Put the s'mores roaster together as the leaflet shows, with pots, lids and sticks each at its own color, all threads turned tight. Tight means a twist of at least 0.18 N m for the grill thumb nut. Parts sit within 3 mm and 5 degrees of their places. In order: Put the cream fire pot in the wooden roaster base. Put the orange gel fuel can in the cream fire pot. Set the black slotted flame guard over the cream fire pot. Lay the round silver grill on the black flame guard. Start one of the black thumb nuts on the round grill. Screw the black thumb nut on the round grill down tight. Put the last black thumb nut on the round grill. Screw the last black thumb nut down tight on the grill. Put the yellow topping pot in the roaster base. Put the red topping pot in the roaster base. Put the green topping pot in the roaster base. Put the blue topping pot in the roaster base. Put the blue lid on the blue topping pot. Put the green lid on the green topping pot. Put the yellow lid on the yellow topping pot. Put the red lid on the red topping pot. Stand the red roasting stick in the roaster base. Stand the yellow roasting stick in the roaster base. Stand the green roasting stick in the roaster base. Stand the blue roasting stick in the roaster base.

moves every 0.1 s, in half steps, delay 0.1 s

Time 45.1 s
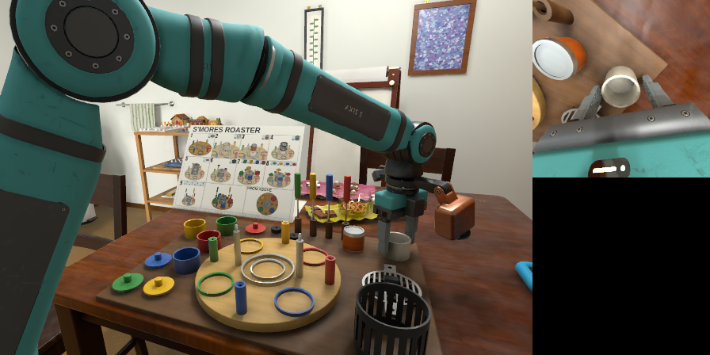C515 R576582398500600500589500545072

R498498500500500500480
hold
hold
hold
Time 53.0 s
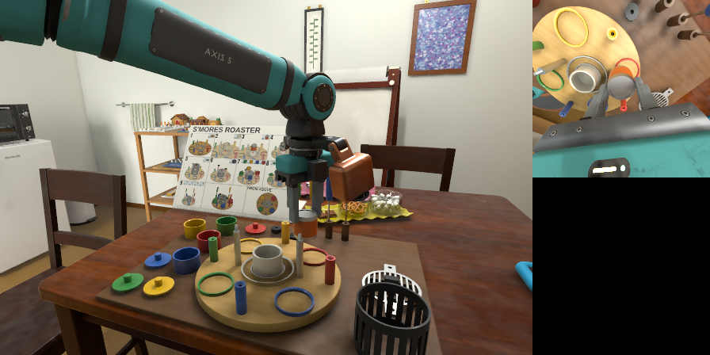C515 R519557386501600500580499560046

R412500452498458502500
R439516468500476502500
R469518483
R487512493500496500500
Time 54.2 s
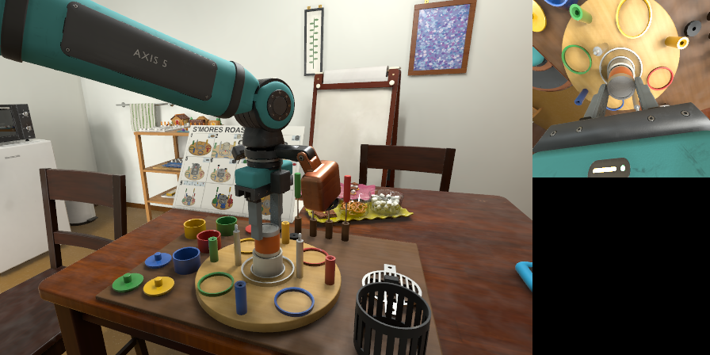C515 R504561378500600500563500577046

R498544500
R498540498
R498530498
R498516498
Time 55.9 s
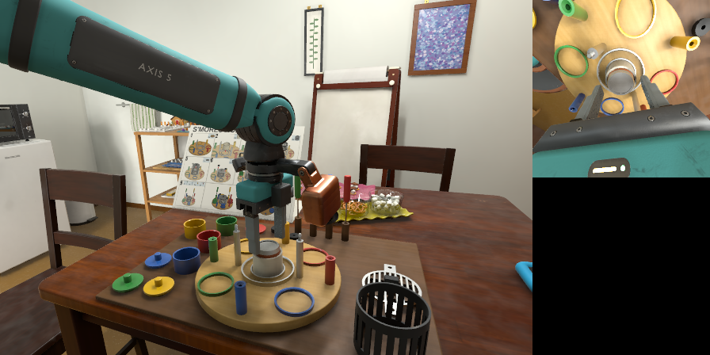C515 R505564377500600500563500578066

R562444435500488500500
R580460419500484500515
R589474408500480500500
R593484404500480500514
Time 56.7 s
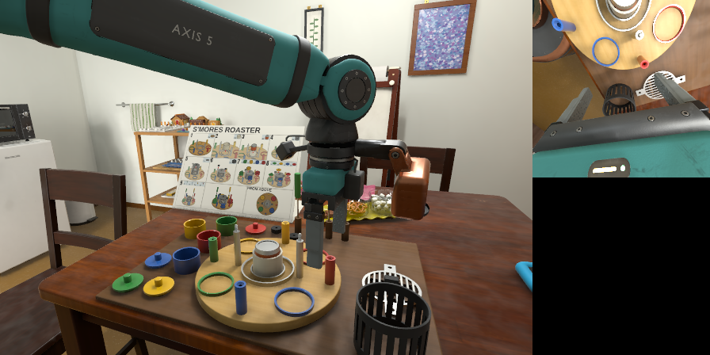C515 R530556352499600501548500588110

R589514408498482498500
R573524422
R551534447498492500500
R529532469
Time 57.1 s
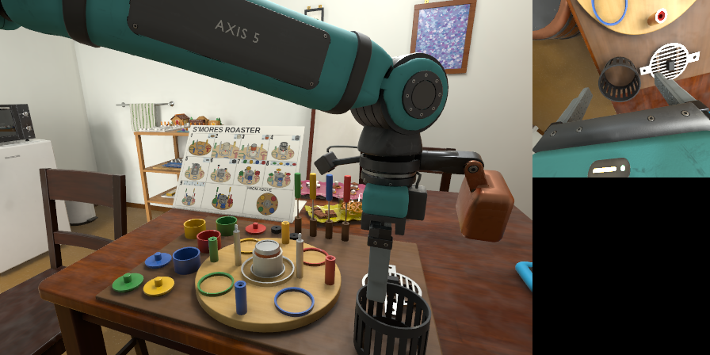C515 R545559337500600500540500592110

hold
hold
R498500498500500498500
hold
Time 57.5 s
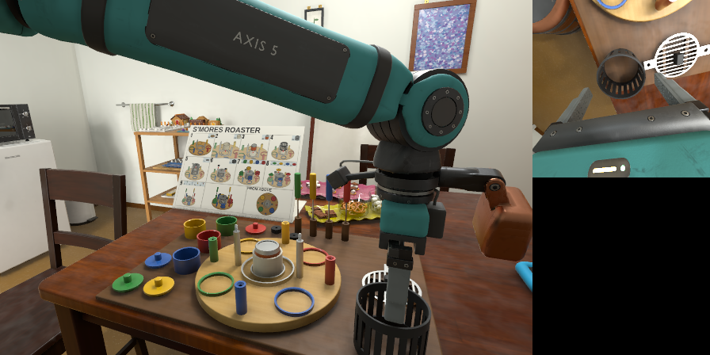C515 R547562336500600500539501592110

hold
R498518500
R498540500500498500500
R498560500
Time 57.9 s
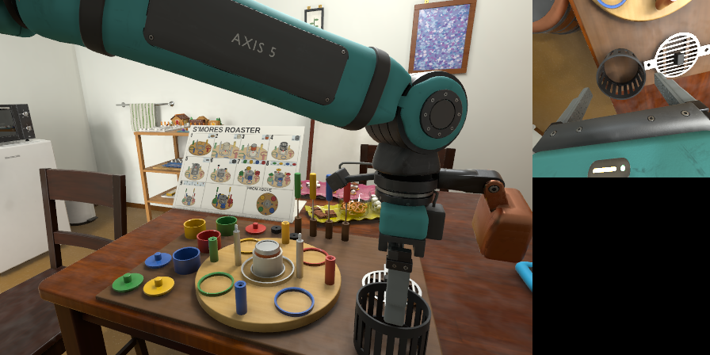C515 R547563335500600500539500592110

R498564500
R498548498
R498526498
R498508498
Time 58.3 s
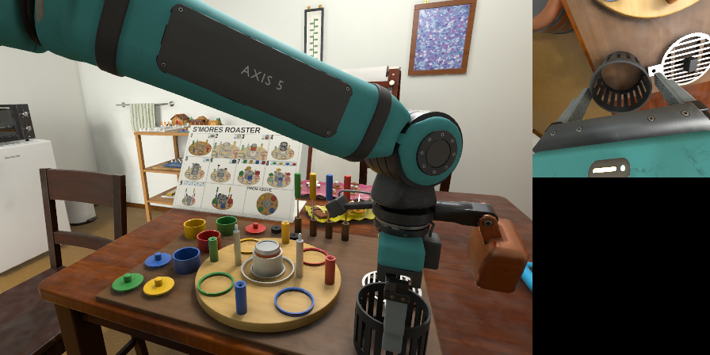C515 R547573335500600500538500593110

hold
hold
R498498500500500500478
hold
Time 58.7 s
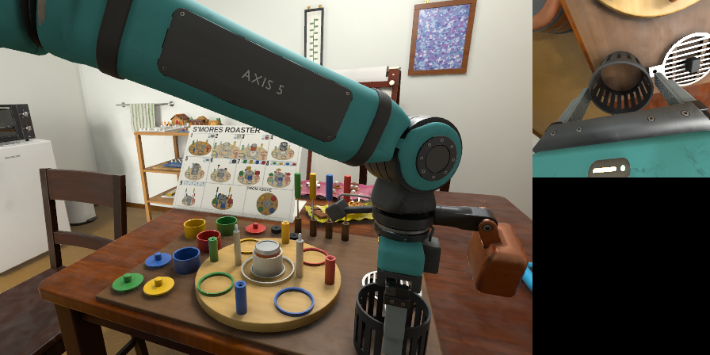C515 R547574335500600500538500593110

hold
hold
R496486500
R496464500500500500492
R487434509
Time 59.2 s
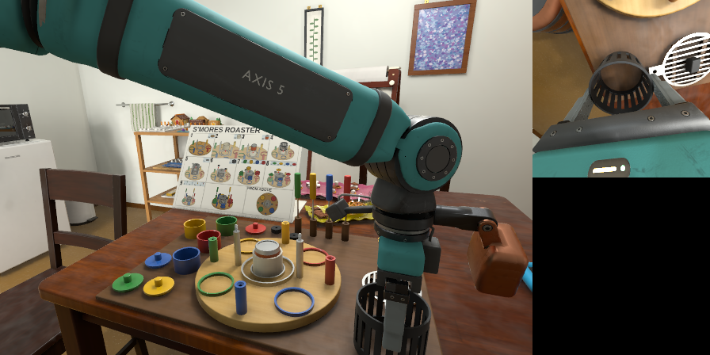C515 R547574335500600500538500592093

R472404525
R452390546
R432390564
R419400577502498500500
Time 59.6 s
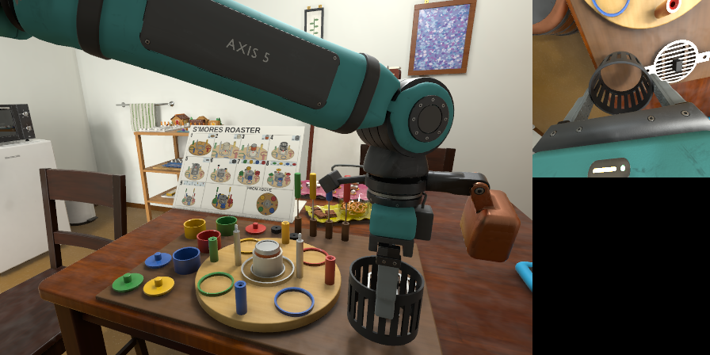C515 R544562339500600499538501592093

R410412584
R405422590502498500500
R401428593
R399440597500498500500
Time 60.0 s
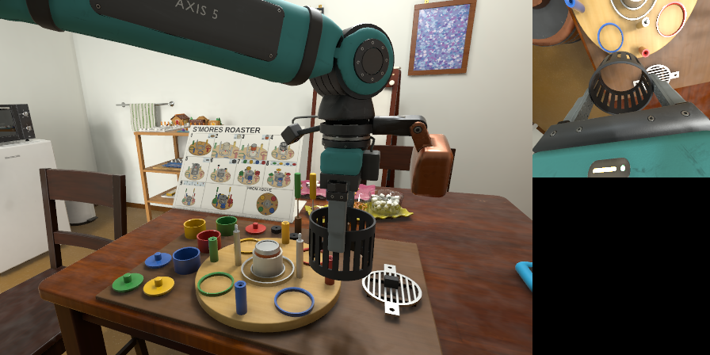C515 R528545354500600500537500593093

R394454601
R399484597
R407520588502498502500
R427558568502498502500
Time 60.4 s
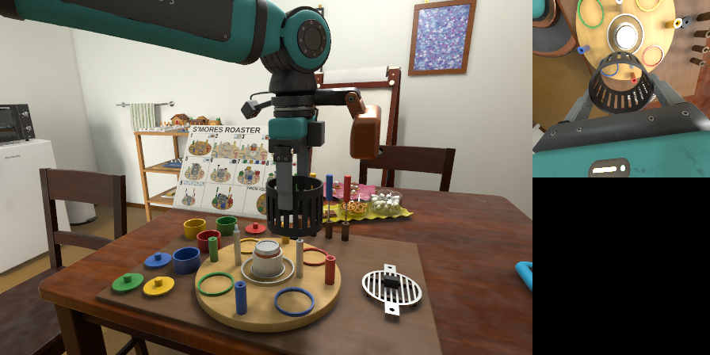C515 R513539369501600499536501593093

R450590546
R472606525
R487606511
R494594503
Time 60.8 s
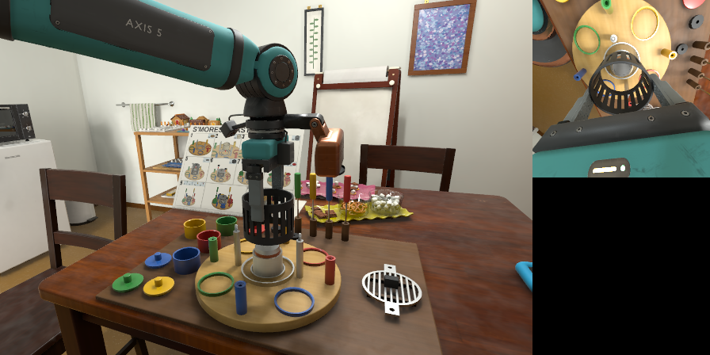C515 R505551377500600500536500593093

R496578500
R496562498
R498544498
R498528498
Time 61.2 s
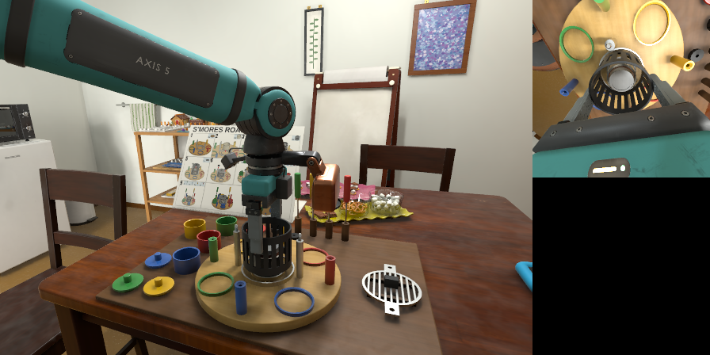C515 R504565377500600500536500593093

hold
R498504500
hold
hold
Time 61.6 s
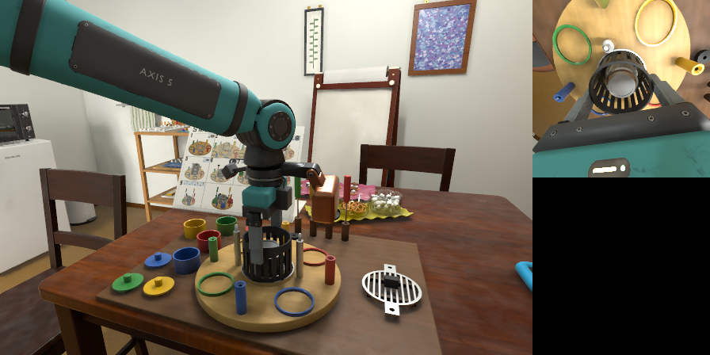C515 R504569377500600500536500593093

R498500500500500500511
hold
hold
hold
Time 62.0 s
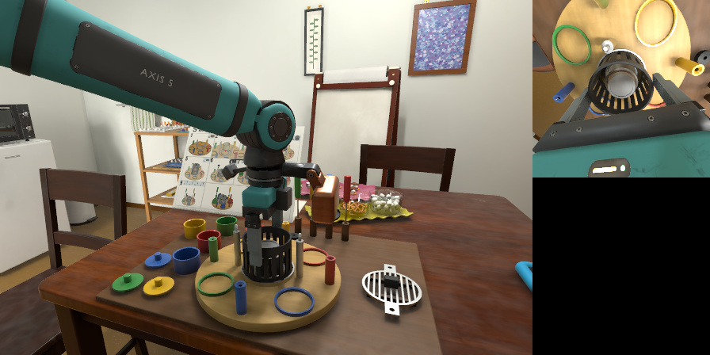C515 R504569377500600500536500593104

R498486498
R498468498
R502448498
R510436497
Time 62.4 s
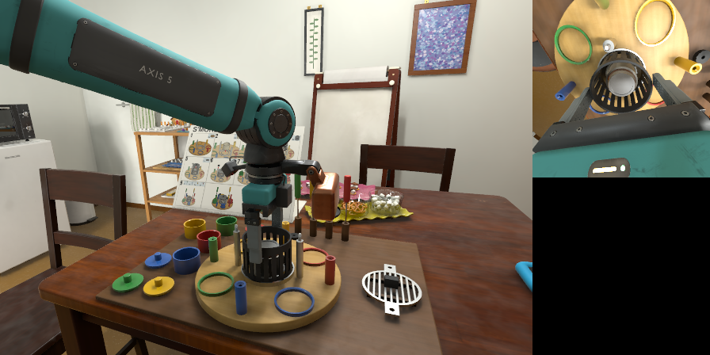C515 R504566377500600500536500593104

R533440493500500500478
R568460486
R598482479500500500464
R621504473
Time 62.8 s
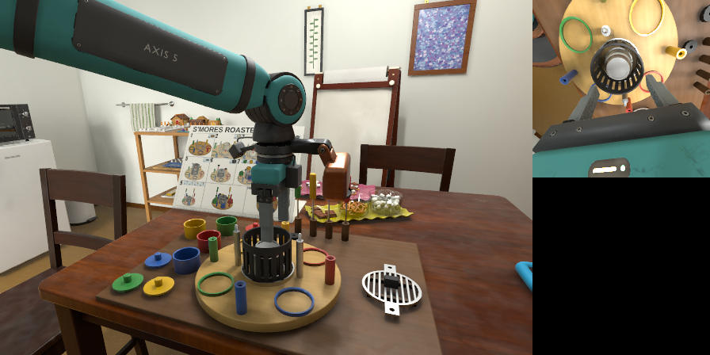C515 R513558376500600500536500593061

R629516472500500498472
R633522470
R633526470500500498493
R633528470
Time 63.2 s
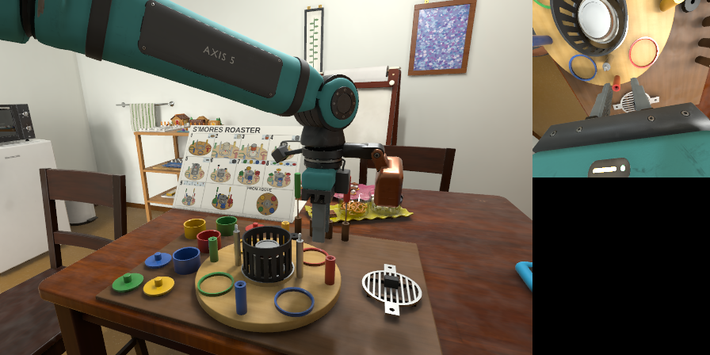C515 R532561372500600500536500593030

R629532472
R625540473
R605546478
R574548483
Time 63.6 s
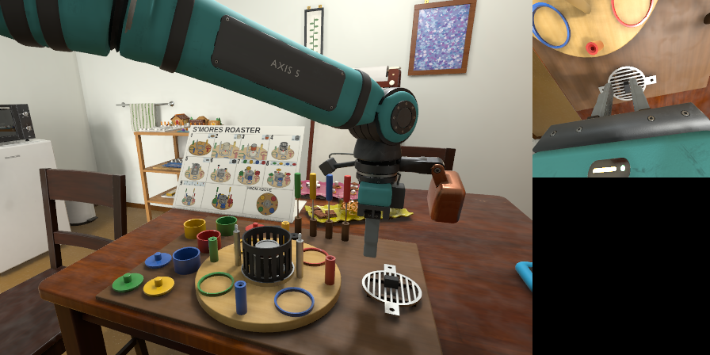C515 R555568367500600500536500593030

R539538490
R516522496
R504508498
hold
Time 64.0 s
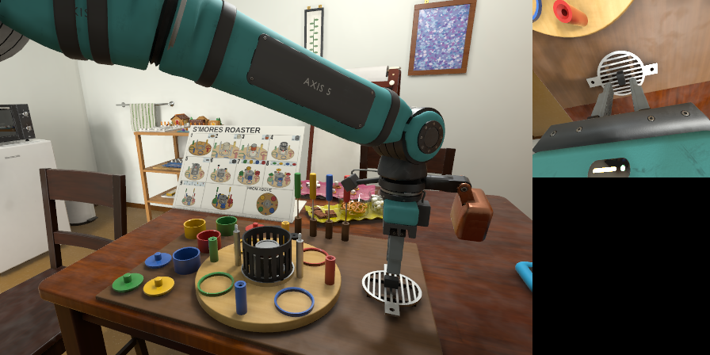C515 R560573366500600500536500593030

hold
hold
R496514500
R496530500
R498546500
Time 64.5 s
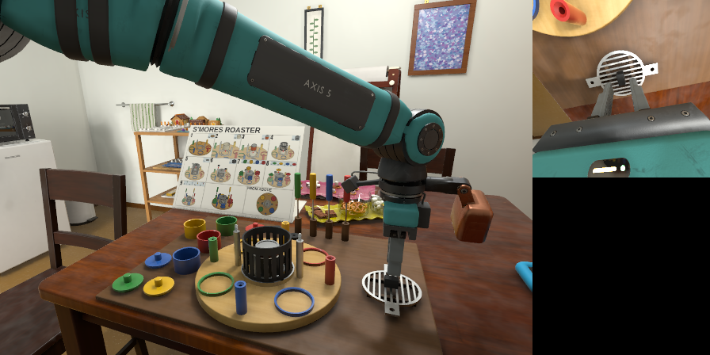C515 R560574366500600500536500593030

R498548498
R498536498
R498520498500500500479
hold
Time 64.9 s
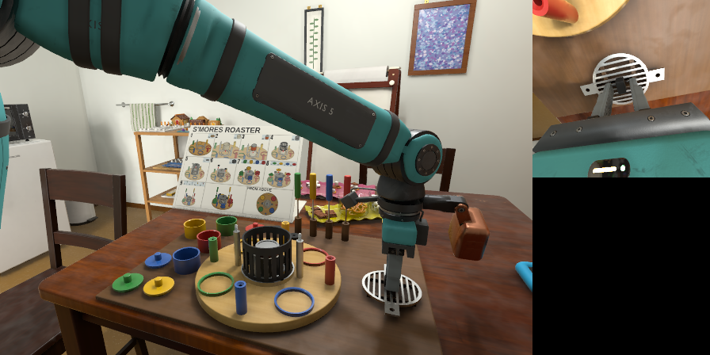C515 R560582366500600500536500593030

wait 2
R498494500
R496478500500498500494
R492454501500492500500
R478420504500474500500
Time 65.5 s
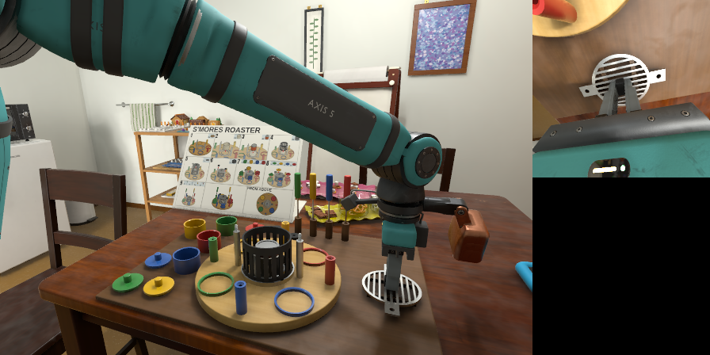C515 R560582366500600500536500593013

R461394508500452500500
R435386512500428500500
R412390516500412500500
R392406520500402500500
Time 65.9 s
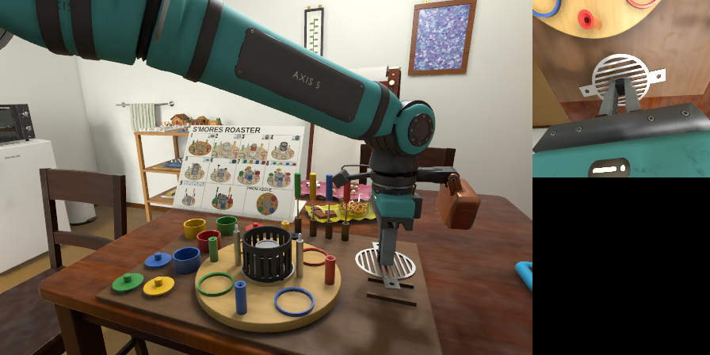C515 R554566367500600499508501600013

R379420523502396500500
R371434524502392500500
R367444526502390502500
R363454527500394502500
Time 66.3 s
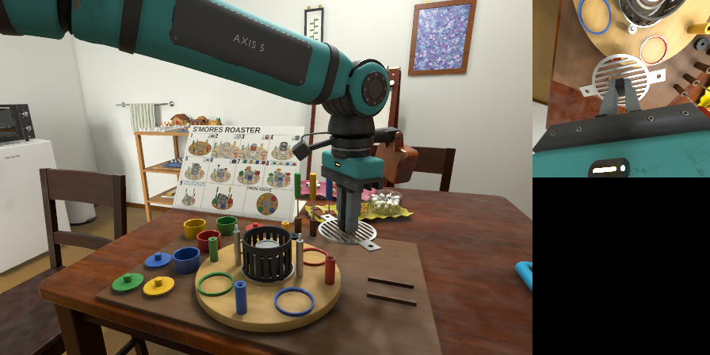C515 R537554370501600500459500591013

R363464527500400502500
R367486526500414500500
R379506523502428500500
R410526516502452500500
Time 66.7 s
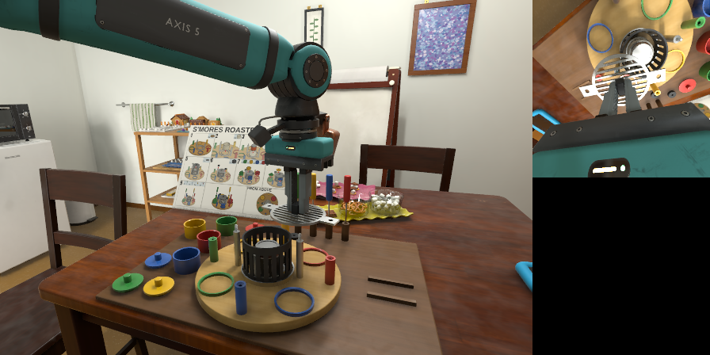C515 R516548375500600499416501555013

R445538511500474502500
R474532504500490502500
hold
hold
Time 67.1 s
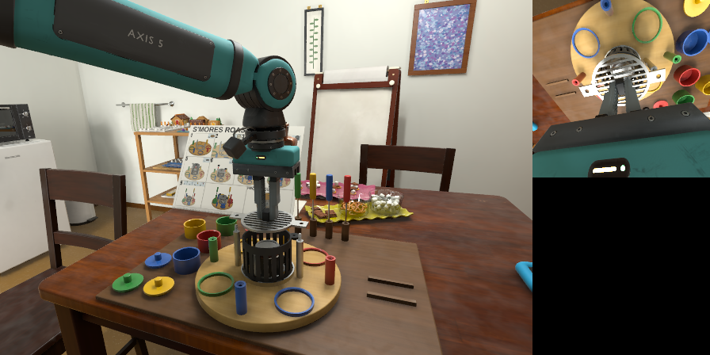C515 R505553377500600500407500536013

hold
hold
R498506502
R498514502
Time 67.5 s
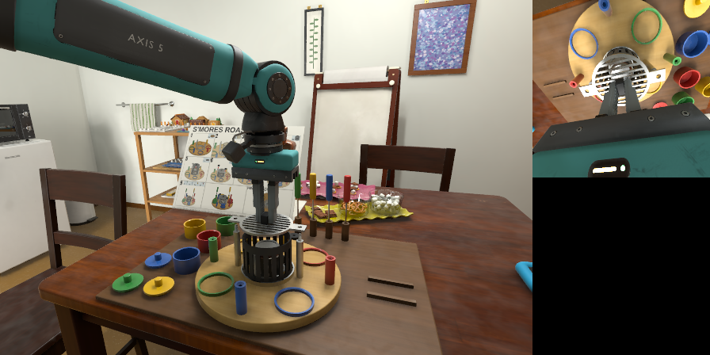C515 R504554377500600500407500536013

R498520502
R500522500
R498522500
R498522498
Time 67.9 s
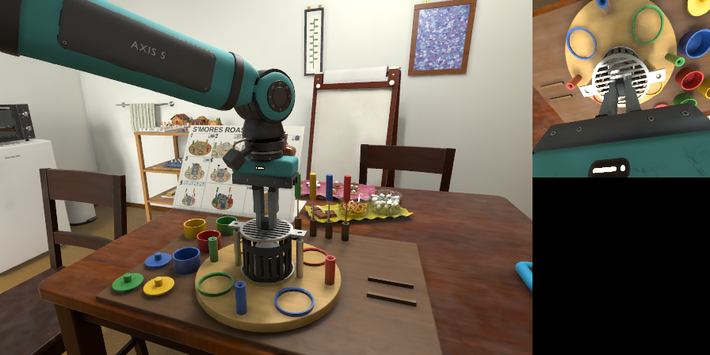C515 R504558378500600500407500536013

hold
hold
R498500500
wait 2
R498500500500500500511
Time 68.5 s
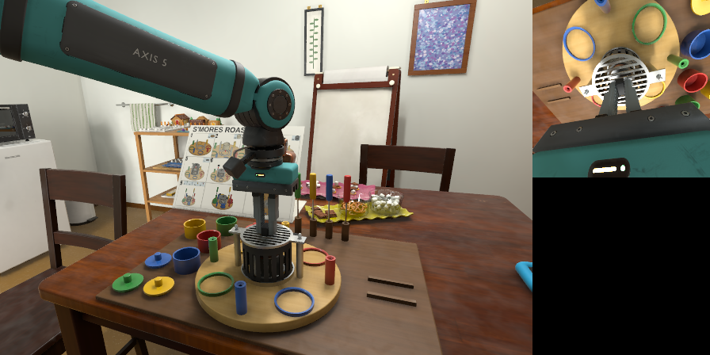C515 R504560378500600500407500536013

hold
hold
hold
R498486498
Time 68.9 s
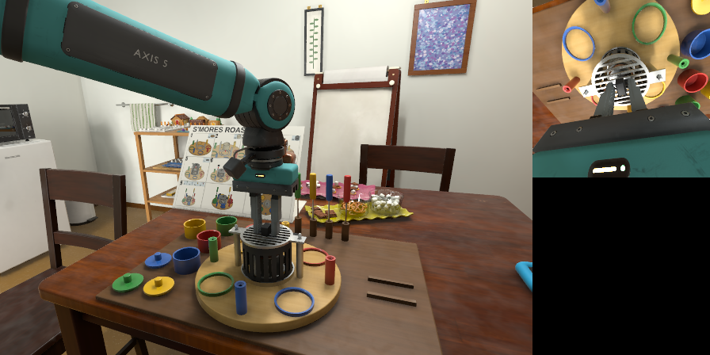C515 R504561378500600500407500536024

R498468498
R499452508500494500500
R501448528500484500500
R507460559500462500507
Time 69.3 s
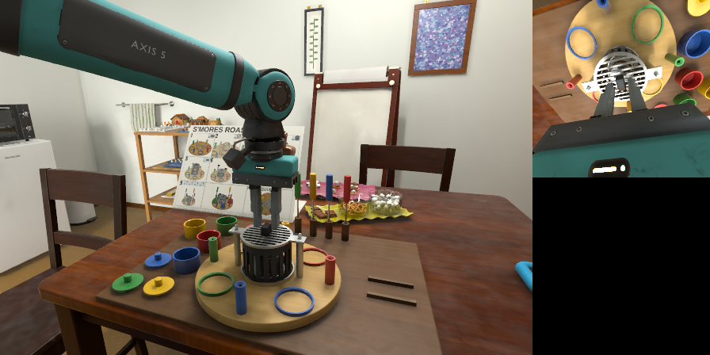C515 R504555379500600500406500533024

R511480595500434500500
R513502620500410500511
R514516632500392500500
R513524636502382500503
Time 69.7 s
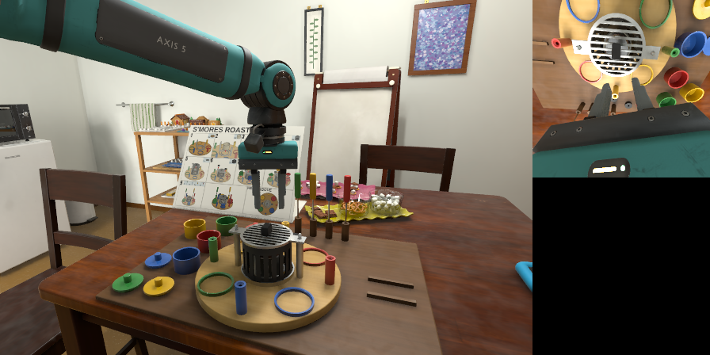C515 R506553393500600499400500499037

R514530634502376500500
R512540632502378500500
R512552630500384500500
R512568612500404500500
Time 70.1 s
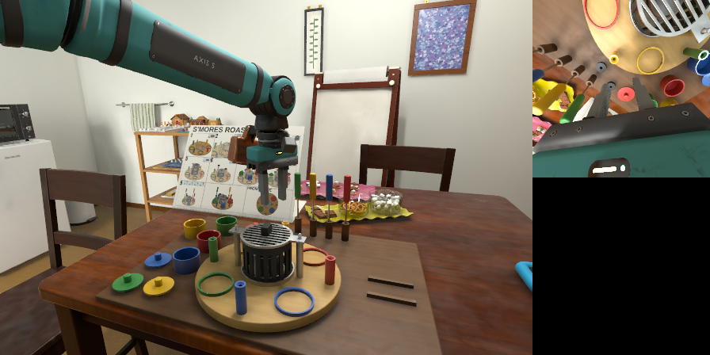C515 R509559415500600500423500436040

R508582583500430500500
R503582551502458500500
R500574524
R499554508
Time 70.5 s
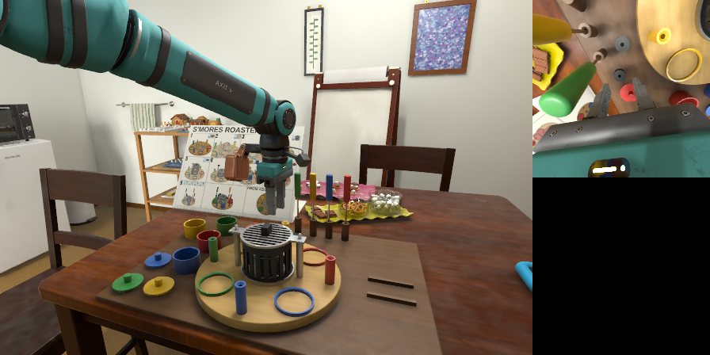C515 R510572428500600499453499412040

hold
hold
hold
hold
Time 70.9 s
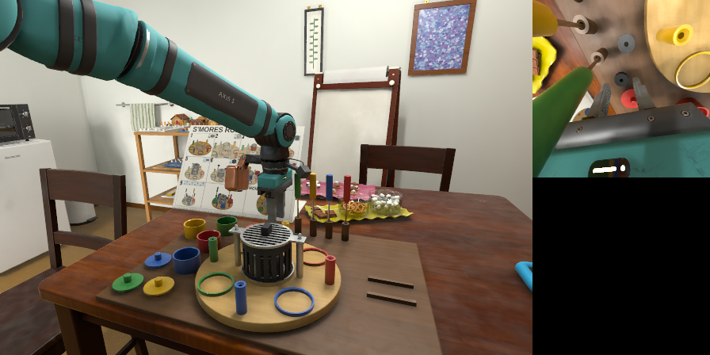C515 R510577429500600500454500411040

R498512500
R498526500
R498540500
R498542500
R498532498
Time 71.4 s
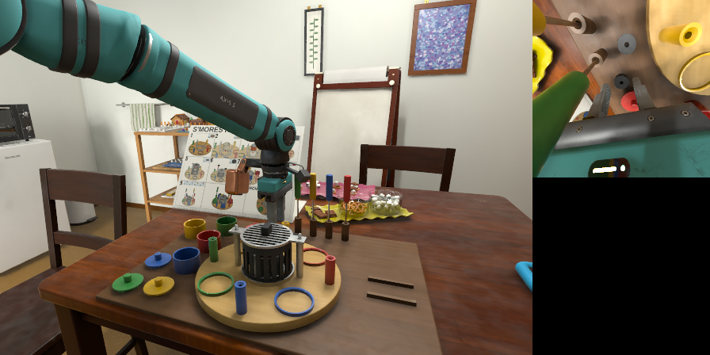C515 R510580429500600500454500411040

R498518498500500500480
hold
hold
hold
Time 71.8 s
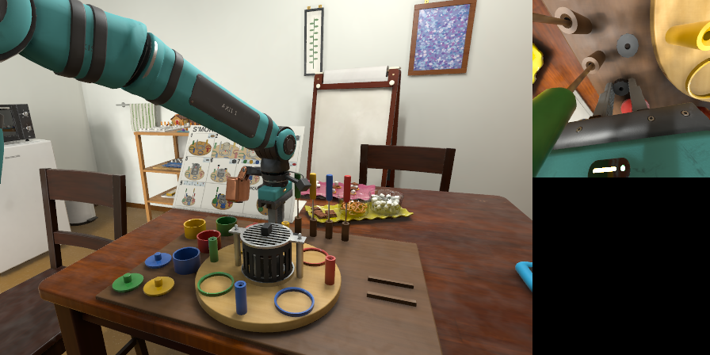C515 R510585429500600500454500411026

R498496498
R496478496500498500500
R493456489500494500490
R483430466500482500500
R472414439500468500500
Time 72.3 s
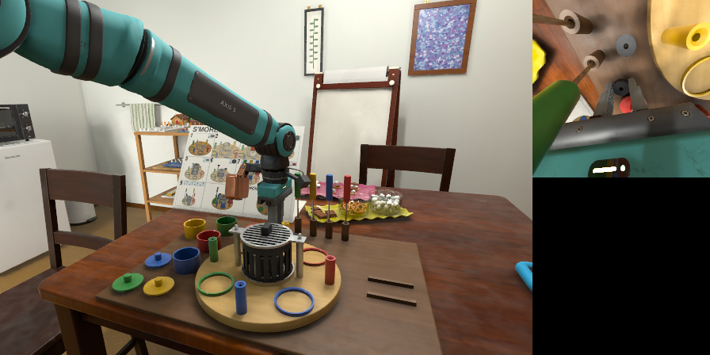C515 R510580427500600500457500410025

R460412412500452500500
R451414397500442500500
R448422391500434500500
R446426389498432500500
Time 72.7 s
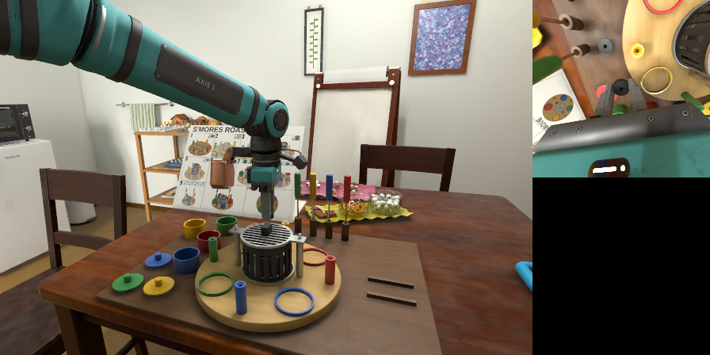C515 R504568415500600501480501402025

R446428387498432500500
R444430384498434500500
R446438387498442500500
R452452395498452500500
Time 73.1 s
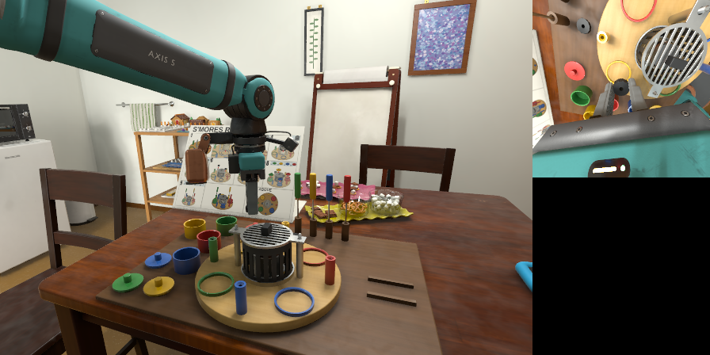C515 R496557397500600500518500402025

R461478418498468500500
R475502445
R487512471
R493510487500498500500
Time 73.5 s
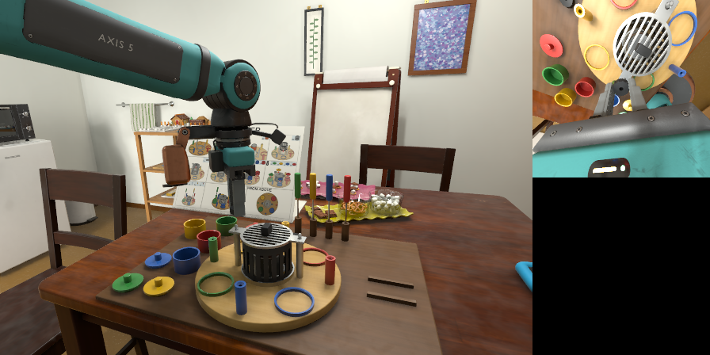C515 R490553384500600500535500406025

hold
hold
hold
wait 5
R500510498
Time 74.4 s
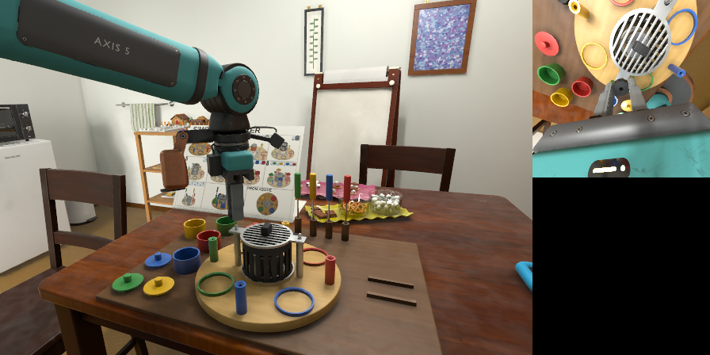C515 R489554383500600500535500406025

R498520498
R498528498
R498526498500506500500
R498518498500536500500
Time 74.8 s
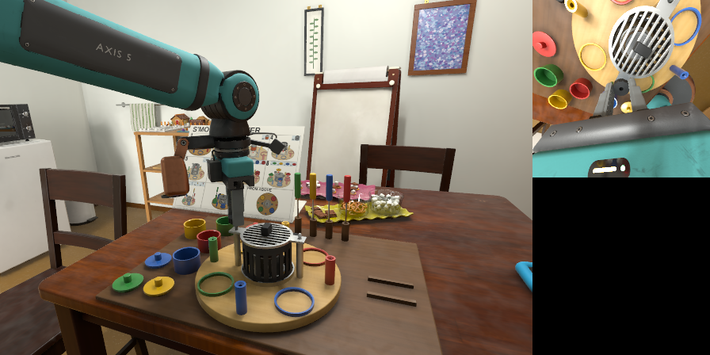C515 R489558383500600500535500406025

R500510500500574500500
R500502500500610500500
R500502500500630500500
R500502500500640500500
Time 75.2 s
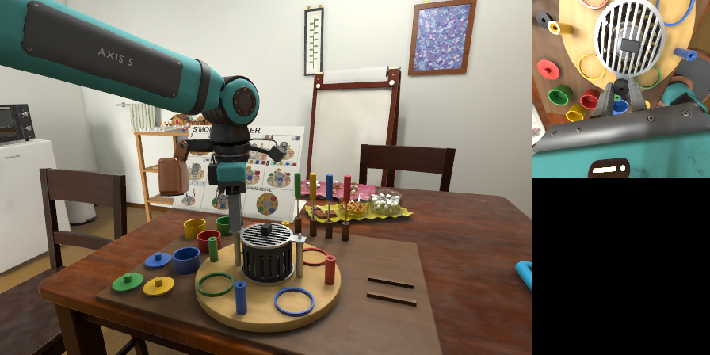C515 R489559383500600500496500400025

R500502500500644500500
R500502500500646500500
R500502500500646500500
R500502500500646500500
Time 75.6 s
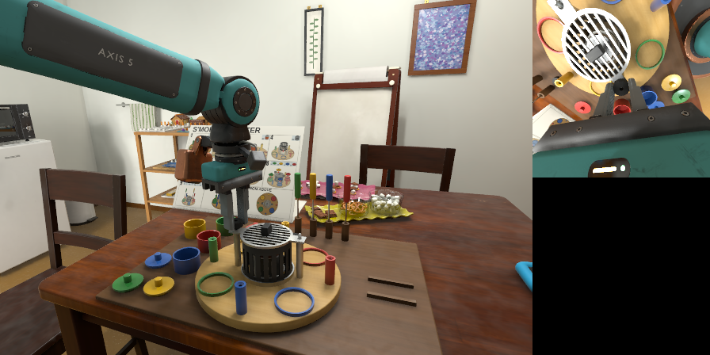C515 R489559383500600500426500433025

R500502500500646500500
R500502500500646500500
R500502500500646500500
R500502500500646500500
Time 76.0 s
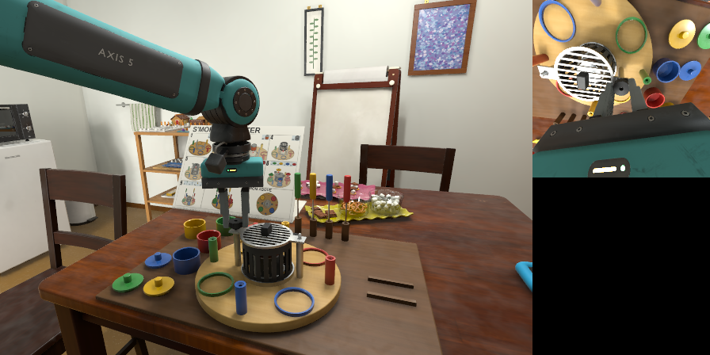C515 R489559383500600500400500507025

R502502500500648498500
R502502500500648498500
R502502500500646498500
R502502498500646498500
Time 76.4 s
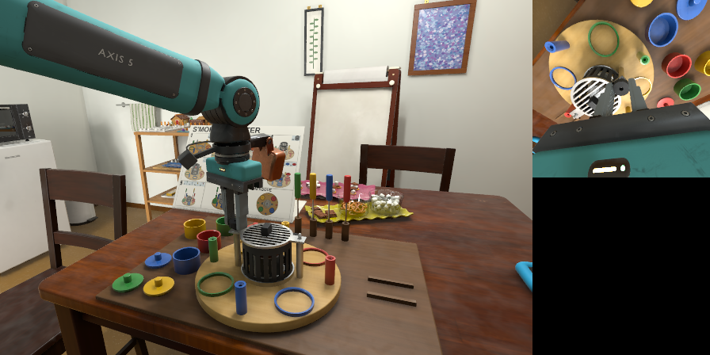C515 R489559383500600500445500584025

R502502498500646498500
R502502498500646500500
R502502498500646500500
R500502498500646500500
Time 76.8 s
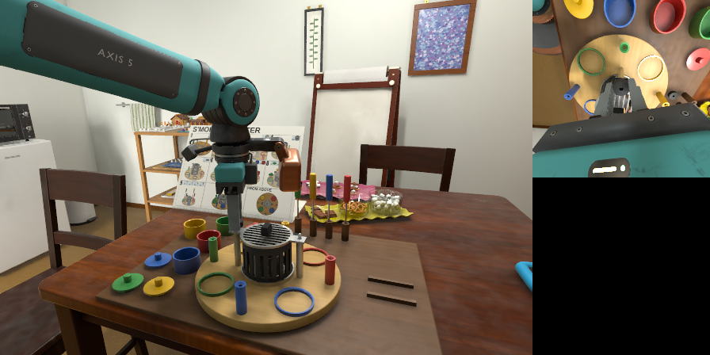C515 R489559383500600500522500597025

R500502498500646500500
R500502498500646500500
R500502498500646500500
R500502498500646500500
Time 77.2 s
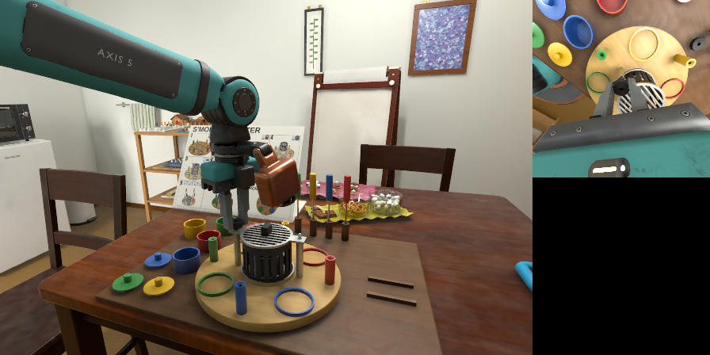C515 R489559383500600500580500560025

R500502498500646500500
R500502498500646500500
R500502498500646500500
R500502498500618500500
